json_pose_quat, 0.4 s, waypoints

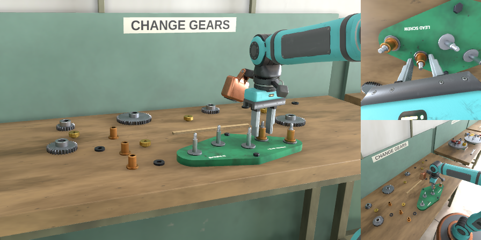R 453 -81 45, 0 0 -100, 0 100 0, 40. Base. Camera -344 660 408, 82 -49 -30, -51 -86 2
{"arm": {"position": [0.453, -0.081, 0.045], "rotation": [0.000, 0.001, -1.000, 0.001], "gripper": 0.040}, "base": [0.000, 0.000, 0.000]}

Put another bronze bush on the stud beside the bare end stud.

{"arm": {"position": [0.453, -0.080, 0.059]}}
